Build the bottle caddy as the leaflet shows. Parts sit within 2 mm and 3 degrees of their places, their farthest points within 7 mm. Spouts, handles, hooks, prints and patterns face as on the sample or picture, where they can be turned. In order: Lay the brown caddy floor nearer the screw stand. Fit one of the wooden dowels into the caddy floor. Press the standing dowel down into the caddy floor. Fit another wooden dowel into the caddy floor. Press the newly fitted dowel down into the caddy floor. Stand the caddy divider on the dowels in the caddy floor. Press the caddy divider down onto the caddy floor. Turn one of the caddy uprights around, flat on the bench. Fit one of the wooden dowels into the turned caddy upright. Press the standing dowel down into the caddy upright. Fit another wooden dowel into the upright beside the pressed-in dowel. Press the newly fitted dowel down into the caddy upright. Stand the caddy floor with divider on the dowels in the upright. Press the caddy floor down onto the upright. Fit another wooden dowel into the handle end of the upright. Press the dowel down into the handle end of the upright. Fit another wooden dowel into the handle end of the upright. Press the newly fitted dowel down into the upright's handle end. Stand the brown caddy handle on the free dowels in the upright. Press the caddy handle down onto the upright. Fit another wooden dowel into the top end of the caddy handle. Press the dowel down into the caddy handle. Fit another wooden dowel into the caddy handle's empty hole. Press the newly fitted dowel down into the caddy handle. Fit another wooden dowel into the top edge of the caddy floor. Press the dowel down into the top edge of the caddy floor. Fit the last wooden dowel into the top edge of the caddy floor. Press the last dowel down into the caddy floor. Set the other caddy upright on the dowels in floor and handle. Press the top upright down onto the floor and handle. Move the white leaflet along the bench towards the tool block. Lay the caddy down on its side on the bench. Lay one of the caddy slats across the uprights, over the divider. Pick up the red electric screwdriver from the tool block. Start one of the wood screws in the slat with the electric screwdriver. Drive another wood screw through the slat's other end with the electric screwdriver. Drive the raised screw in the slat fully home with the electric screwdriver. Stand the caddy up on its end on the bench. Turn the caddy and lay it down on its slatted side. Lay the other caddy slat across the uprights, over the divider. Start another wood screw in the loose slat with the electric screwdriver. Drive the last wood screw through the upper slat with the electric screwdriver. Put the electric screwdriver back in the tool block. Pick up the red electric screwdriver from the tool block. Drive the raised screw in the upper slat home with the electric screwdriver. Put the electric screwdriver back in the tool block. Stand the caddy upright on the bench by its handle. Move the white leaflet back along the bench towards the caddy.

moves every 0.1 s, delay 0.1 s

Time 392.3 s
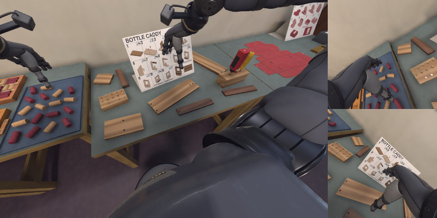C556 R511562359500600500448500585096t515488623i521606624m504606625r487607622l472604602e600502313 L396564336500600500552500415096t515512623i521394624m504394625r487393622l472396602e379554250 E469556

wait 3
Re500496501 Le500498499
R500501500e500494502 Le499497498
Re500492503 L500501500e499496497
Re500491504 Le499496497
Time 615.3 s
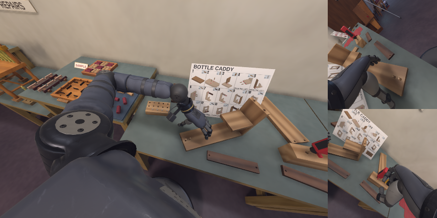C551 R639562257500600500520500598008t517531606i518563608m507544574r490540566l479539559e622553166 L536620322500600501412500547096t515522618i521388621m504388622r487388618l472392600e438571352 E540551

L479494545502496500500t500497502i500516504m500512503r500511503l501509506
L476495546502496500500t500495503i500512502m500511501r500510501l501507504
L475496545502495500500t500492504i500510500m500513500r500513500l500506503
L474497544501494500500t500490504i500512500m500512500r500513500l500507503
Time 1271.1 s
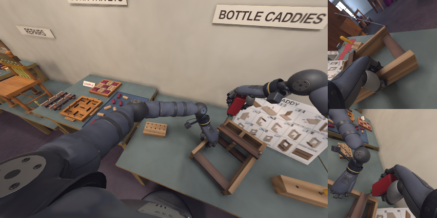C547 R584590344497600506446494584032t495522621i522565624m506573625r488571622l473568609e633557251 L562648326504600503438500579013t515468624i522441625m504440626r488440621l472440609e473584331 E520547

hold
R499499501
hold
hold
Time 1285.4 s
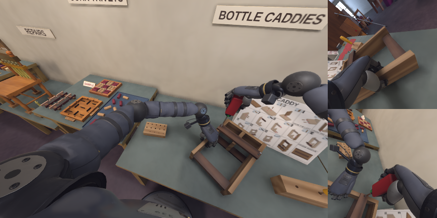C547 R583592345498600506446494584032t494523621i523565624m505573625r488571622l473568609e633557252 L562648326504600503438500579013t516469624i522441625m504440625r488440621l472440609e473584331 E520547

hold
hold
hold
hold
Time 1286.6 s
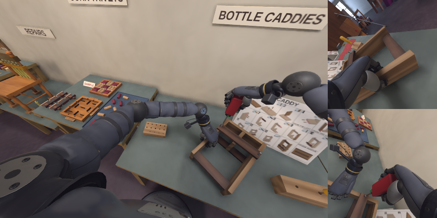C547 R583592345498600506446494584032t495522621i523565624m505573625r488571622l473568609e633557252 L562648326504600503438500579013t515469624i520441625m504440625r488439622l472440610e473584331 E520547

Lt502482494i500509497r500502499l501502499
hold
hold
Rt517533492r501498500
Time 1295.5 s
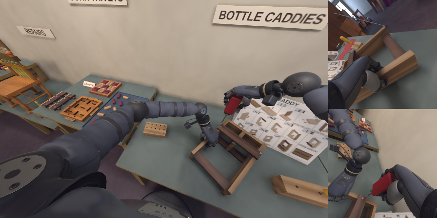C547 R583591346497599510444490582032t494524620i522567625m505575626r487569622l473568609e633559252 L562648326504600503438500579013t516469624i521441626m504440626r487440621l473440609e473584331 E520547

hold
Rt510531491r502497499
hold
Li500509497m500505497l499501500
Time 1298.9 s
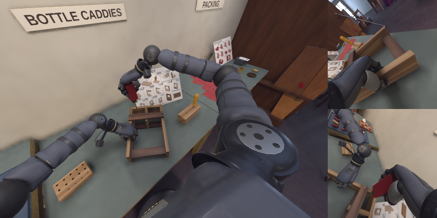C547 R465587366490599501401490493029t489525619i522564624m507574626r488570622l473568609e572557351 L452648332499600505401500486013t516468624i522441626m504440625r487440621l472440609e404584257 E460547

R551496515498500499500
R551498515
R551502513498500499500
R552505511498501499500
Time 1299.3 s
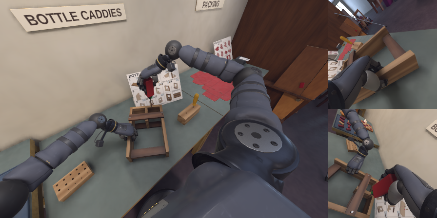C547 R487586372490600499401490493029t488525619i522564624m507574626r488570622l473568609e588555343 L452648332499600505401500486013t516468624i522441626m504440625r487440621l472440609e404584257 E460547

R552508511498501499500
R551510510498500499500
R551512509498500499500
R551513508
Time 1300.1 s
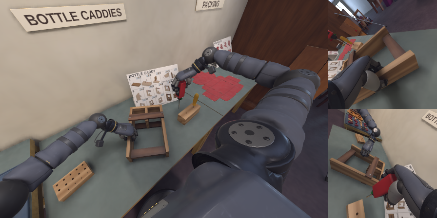C547 R531597380492599494400491495029t488525619i522564624m507574626r488570622l473568609e607548325 L452648332499600505401500486013t515469624i522441626m503440626r488439622l472440609e404583257 E460547

R528516505
R517513502499501499500
R508507501
R503502500
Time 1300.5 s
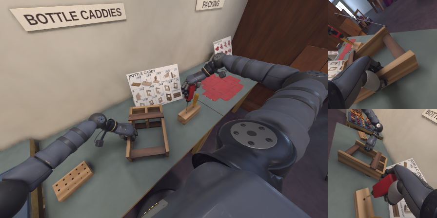C547 R542603382492599493400491496029t488525619i522564624m507574626r488570622l473568609e609548323 L452648332499600505401500486013t515468624i522441626m503440626r488439622l472440609e404584257 E460547

hold
hold
hold
Rr501496500
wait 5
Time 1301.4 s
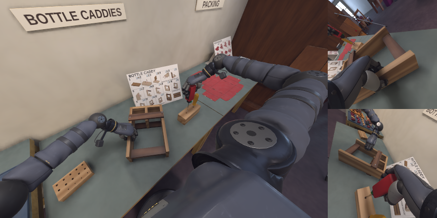C547 R542604382492599493400492496029t488525619i522564624m507574626r488570623l473568609e609548322 L452648332499600505401500486013t515468624i522441626m503440626r488439622l472440609e404584257 E460547

R499498500
hold
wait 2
R500501500500500501500
R501503500
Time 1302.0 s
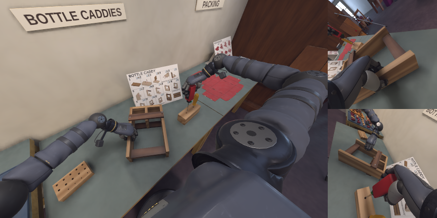C547 R542604382492599493400491496029t488525619i522564624m507574626r488570623l473568609e609548323 L452648332499600505401500486013t515468624i522441626m503440626r488439622l472440609e404584257 E460547

R501506500500500501500
R501508500501500501500
R501507500501500501500
R501504500500500501500
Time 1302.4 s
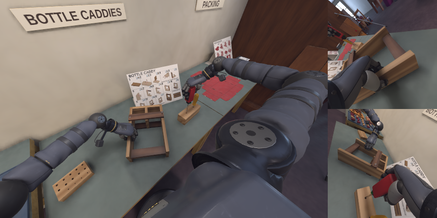C547 R542607382490599493401490496029t488525619i522564624m507574626r488570623l473568609e609548323 L452648332499600505401500486013t515468624i522441626m503440626r488439622l472440609e404584257 E460547

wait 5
Lt502481494i499510496m501505498
hold
hold
R500501500
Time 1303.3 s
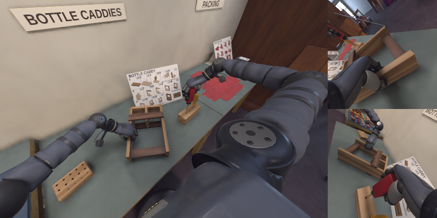C547 R542608382490599493401489496029t488525619i522564624m507574626r488570623l473568609e609548323 L452648332499600505401500486013t515468624i521441625m504440626r488439622l472440609e404584257 E460547

R500503500
R500505500
R500505499
R500505499
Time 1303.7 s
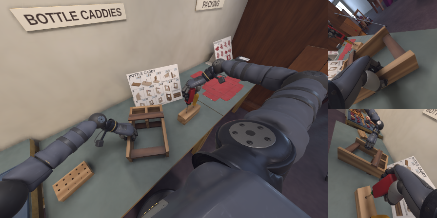C547 R542610382490599493401489496029t488525619i522564624m507574626r488570623l473568609e608548323 L452648332499600505401500486013t515468624i521441625m504440626r488439622l472440609e404584257 E460547

R500504499
hold
hold
hold
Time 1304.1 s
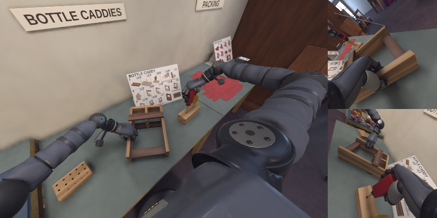C547 R542611382490599493401489496029t488525619i522564624m507574626r488570623l473568609e608548323 L452648332499600505401500486013t515468624i521441625m504440626r488439622l472440609e404584257 E460547

R500501500
R500504500
R500509500
R499514500
R499517499
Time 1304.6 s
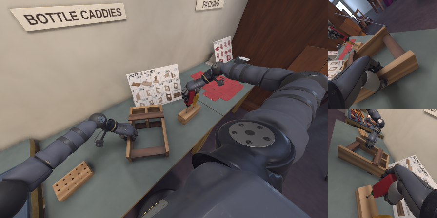C547 R542614382490599493401489496029t488525619i522564624m507574626r488570623l473568609e608549324 L452648332499600505401500486013t515468624i521441625m504440626r488439622l472440609e404584257 E460547

R500517500
R500517500
R500515500
R500511499
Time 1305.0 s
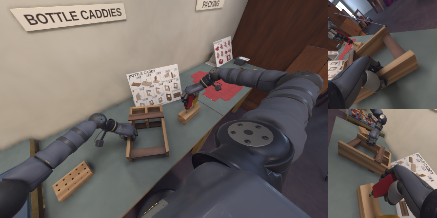C547 R542622382490599493401489496029t488525619i522564624m507574626r488570623l473568609e606550326 L452648332499600505401500486013t515468624i521441625m504440626r488439622l472440609e404584257 E460547

R500508500
R499504500
hold
hold
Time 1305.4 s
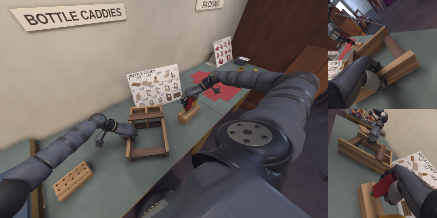C547 R542625382490599493401489496029t488525619i522564624m507574626r488570623l473568609e606550326 L452648332499600505401500486013t515469624i521441625m504440626r488439622l472440609e404584257 E460547

hold
hold
hold
hold
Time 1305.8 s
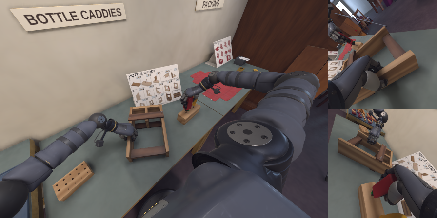C547 R542625382490599493401489496029t488525619i522564624m507574626r488570623l473568609e606550326 L452648332499600505401500486013t515468624i521441625m504440626r488439622l472440609e404584257 E460547

R500500500t507515498i500493497m499494498r500498500
Rt500501500i500499500m500499500r500499500
Rt500499500i500502500m500502500r500502500l500502500
Rt500498500i499503500m500503500r500503500l500503500
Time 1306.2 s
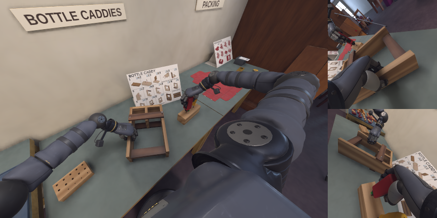C547 R542625382490599493401489496032t487523619i522565624m507575626r488571623l473569609e606550326 L452648332499600505401500486013t515468624i521441625m504440626r488439622l472440609e404584257 E460547

Rt500497500i500504500m500504500r500505500l500505500
Rt507491502i500510501m499508500r501510499l500511500
Rt515484504i500520501m498515500r501517499l500518500
Rt516480504i499523501m498518500r500515500l500521498
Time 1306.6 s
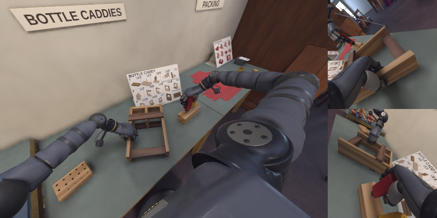C547 R542625382490599493401489496051t494514621i522576625m506584626r488582622l472582610e606550327 L452648332499600505401500486013t515468624i521441625m504440626r488439622l472440609e404584257 E460547

Rt514486503m498511500r499513499
Rt513493501m499503499
Rt510498501i500503500r500503499
hold
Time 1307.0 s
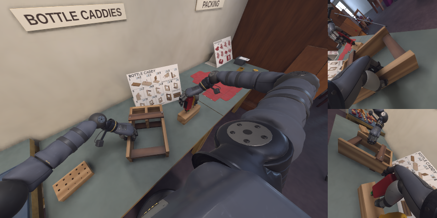C547 R542625382490599493401489496078t512501624i521592625m505594625r487594622l473593608e606550327 L452648332499600505401500486013t515468624i521441625m504440626r488439622l472440609e404584257 E460547

Rm499500500
Rt501500500
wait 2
R500498500500497500500
R500496501501495500500 Li499509497r499501500l501502500
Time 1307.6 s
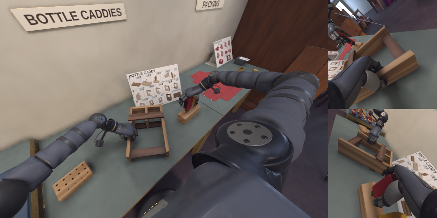C547 R542625382490599493401489494078t514500624i521593625m504594625r488594621l473594608e606550327 L452648332499600505401500486013t515468624i521441625m504440626r488439622l472440609e404584257 E460547

R500494501501492499500
R501492501501489498500
R500494501502488498500
R500496501502488498500 Lr500502499l500502499
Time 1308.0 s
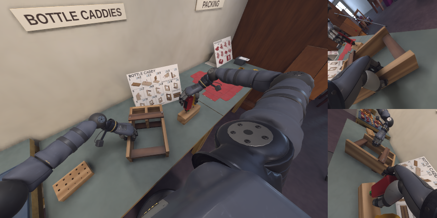C547 R543622383493600494402492480079t514500624i521593625m504594625r488594621l473594608e604552329 L452648332499600505401500486013t515468624i521441625m504440626r487439622l473440610e404584257 E460547

R501499501501487497500
R501500501501487497500
R500500501502488498500 Ll499501500
R500501501502488498500t501505500i500496500m500496500r500496500l500497501
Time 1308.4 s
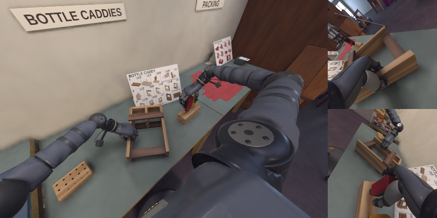C547 R543622383497600495408495462079t514500624i521593625m504594625r488594621l473594608e601553332 L452648332499600505401500486013t515468624i521441625m504440626r487440621l472440609e404584257 E460547

R501501501502488498500t501506500i500497500m500498500r500495500
R500501501501488498500t501518500i500491500m500495500
R500500501501488498500t500504500i500498500m500499500
R500501500502488498500t500497500i500499500m500498500
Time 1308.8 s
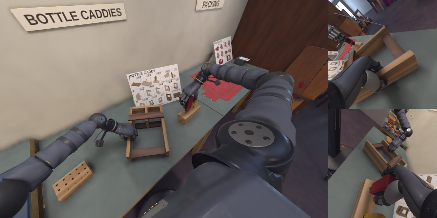C547 R543622384501600497416499446060t515513624i521586625m504589625r488589621l473588609e597555335 L452648332499600505401500486013t515468624i521441625m504440626r487440621l472440609e404584257 E460547

R501500500502491498500m500499500
R501500500501493498500
Rt500499500
hold
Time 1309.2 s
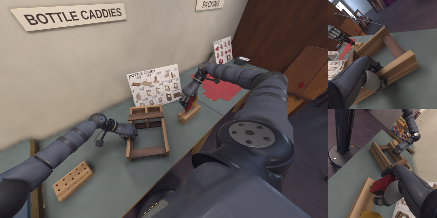C547 R544622384503600499422502437068t515505624i521588625m504589625r488589621l473588609e596556337 L452648332499600505401500486013t515468624i521441625m504440626r487440621l472440609e404584257 E460547

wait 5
R499503500500501500500
R499506500499502500500
R500509500499502500500
R500510500499502500500
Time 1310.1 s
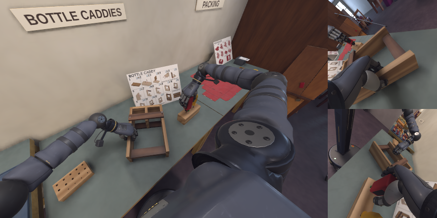C547 R544624384503600498421501439068t515505624i521588625m504589625r488589621l473588609e595557337 L452648332499600505401500486013t515468624i521441625m504440626r487440621l472440609e404584257 E460547

R500508500
R500505500
hold
hold
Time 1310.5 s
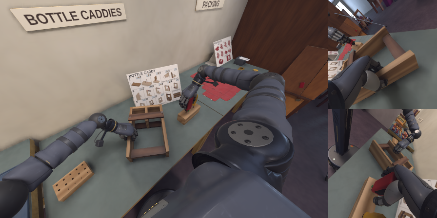C547 R544627384503600498420501440068t515505624i521588625m504589625r488589621l473588609e595557337 L452648332499600505401500486013t515468624i521441625m504440626r487440621l472440609e404584257 E460547

Rt500505500i500496500m500496500r500496500l499498500
Ri500495500m500495500r500495500l499498500
Rt500505500i500495500m500495500r500495500l499499499
Rt500505500i500495500m500495500r500495500l499502499
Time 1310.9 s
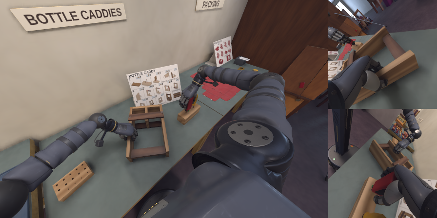C547 R544627384503600498420501440059t515510624i521583625m504584625r488585621l473583611e595557337 L452648332499600505401500486013t515468624i521441625m504440626r487440621l472440609e404584257 E460547

Ri500495500m500495500r500495500l499503498
Rt500504500i500495500m500495500r500495500l499503498
Rt500504500i500495500m500495500r500495500l499508498
Rt500504500i500495500m500495500r500495500
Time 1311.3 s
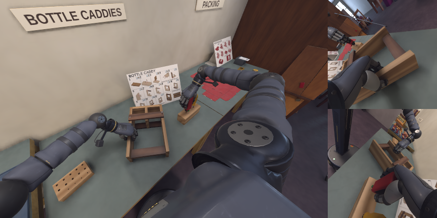C547 R544627384503600498420501440048t515515624i521577625m504578625r488579622l473584611e595557337 L452648332499600505401500486013t515468624i521441625m504440626r487440621l472440609e404584257 E460547

Rt500504500i500495500m500495500r500495500
Rt500504500i500495500m500495500r500495500
Rt500499500i500500499m500495500r500495500
Rt500511498i500493499m500497499r500495500
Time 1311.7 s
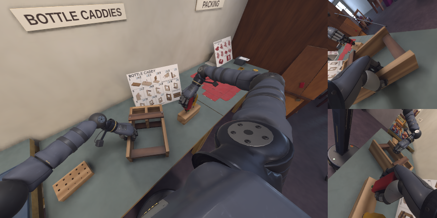C547 R544627384503600498420501440041t515518624i521574626m504574626r488573622l472591609e595557337 L452648332499600505401500486013t515468624i521441625m504440626r487440621l472440609e404584257 E460547

Rt502525494i500486497m500494498r500497499l500499500
Rt503536488i499480495m501491496r500495499l501498501
Rt503533489
Rt502533489i499478495m501489497l500498501
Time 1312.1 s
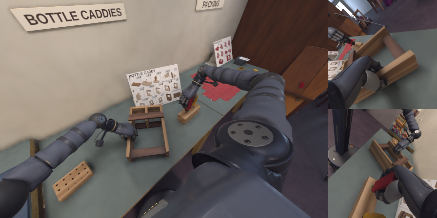C547 R544627384503600498420501440036t516522624i521573625m504573625r487572622l473589609e595557337 L452648332499600505401500486013t515468624i521441625m504440626r487440621l472440609e404584257 E460547

Ri500478494
Rr501494499
Rm500489497l500501500
hold
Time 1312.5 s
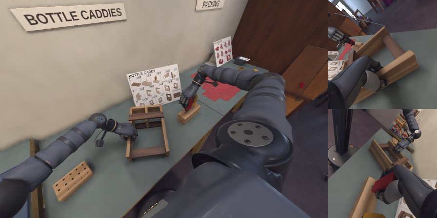C547 R544627384503600498420501440036t516522624i521573625m504573625r488572622l472588610e595557337 L452648332499600505401500486013t515468624i521441625m504440626r487440621l472440609e404584257 E460547

hold
hold
R501501500
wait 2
R500498500
R500494500
R500486500
R500479500
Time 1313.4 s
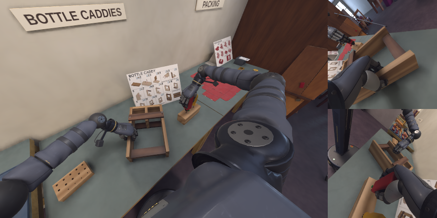C547 R544625384503600498420501440036t516522624i521573625m504573625r488572622l472588610e596557337 L452648332499600505401500486013t515468624i521441625m504440626r487440621l472440609e404584257 E460547

R500473500
R499471500
R497470500501501499500
R494470499501503499500
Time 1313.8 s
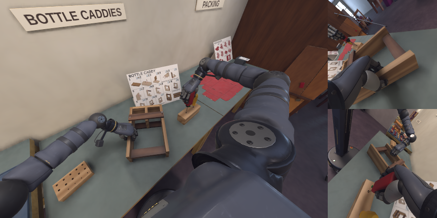C547 R543613384503600498420501440036t516522624i521573625m504572625r488572622l472588610e597555336 L452648332499600505401500486013t515468624i521441625m504440626r487440621l472440609e404584257 E460547

R488469496501506499500 Lt501481493i499508497r501502500l500502500
R479470493501510500500
R468472488502513500500
R460474484503516501500
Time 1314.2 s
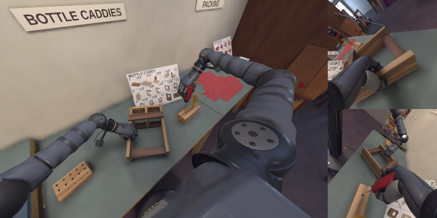C547 R535601381504600500412503452036t516522624i521573625m504572625r488572622l472588610e599553334 L452648332499600505401500486013t515468624i520441625m504440626r488440622l472441610e404584257 E460547

R456476482503517502500
R455478480502517503500
R454479479502516504500
R455481479502516504500
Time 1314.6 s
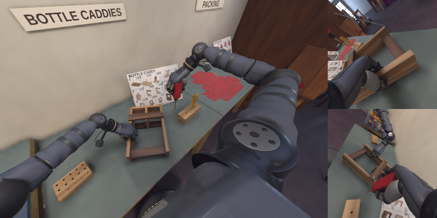C547 R515592373501600503403502475036t516522624i521573625m504572625r488572622l472588610e599552334 L452648332499600505401500486013t515468624i520441625m504440626r488440622l472440610e404584257 E460547

R460486481501515503500
R468492484501513503500
R478497489501509502500
R488500494500506501500
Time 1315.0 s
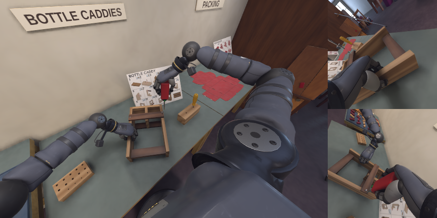C547 R501588367498600505400499493036t516522624i521573625m504572625r488572622l472588610e597552336 L452648332499600505401500486013t515468624i520440625m504440626r488440622l472440610e404584257 E460547

R495500498500503501500
hold
hold
hold
hold
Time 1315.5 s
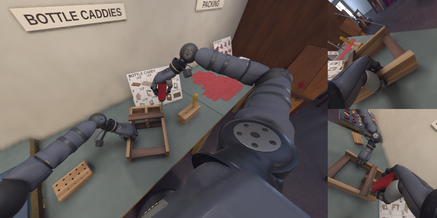C547 R500589366498600505400498496036t516522624i521573625m504572625r488572622l472588610e597553336 L452648332499600505401500486013t515468624i520440625m504440626r488440622l472440610e404584257 E460547

R500502500
R501505500
R501506501
R501506501
R500505501
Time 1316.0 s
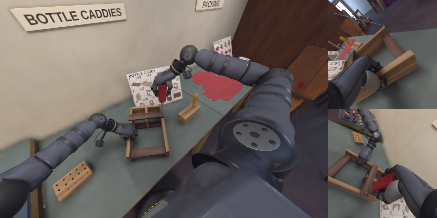C547 R500591367498600505400498495036t516522624i521573625m504572625r488572622l472588610e597553336 L452648332499600505401500486013t515468624i520440625m504440626r488440622l472440610e404584257 E460547

R500504501
R500504500
R500504500
R500504500
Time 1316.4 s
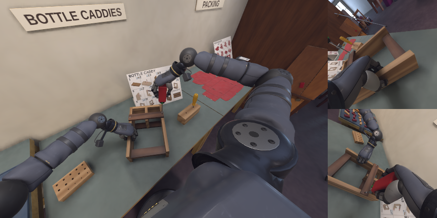C547 R500593367497600505400498496036t516522624i521572625m504572625r488572622l472588610e597553336 L452648332499600505401500486013t515468624i520440625m504440626r488440622l472440610e404584257 E460547

R500504500
R500504500
hold
hold
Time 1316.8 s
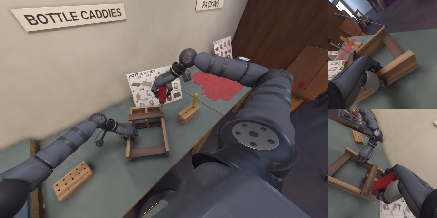C547 R500593367498600506400498496036t516521624i521572625m504572625r488572622l472588610e597553336 L452648332499600505401500486013t515468624i520440625m504440626r488440622l472440610e404584257 E460547

hold
hold
Rr500493498
hold
